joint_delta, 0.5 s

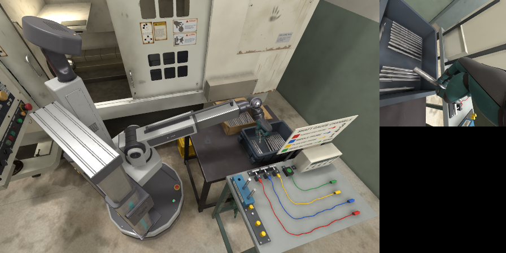R joints 38 103 214 -35 -82 28, 564 -530 169, -33 -7 -94, 28 -96 -2, 8, tips 15 34 122, 23 57 122, 6 57 123, -7 29 65, -17 31 57. Torso joints 408. Base. Camera -235 -574 1020, 53 38 -76, 62 -79 3

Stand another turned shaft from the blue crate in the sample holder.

R524521420341477276492t504524489i498488496m500489495r500500499l500500501 B500500500
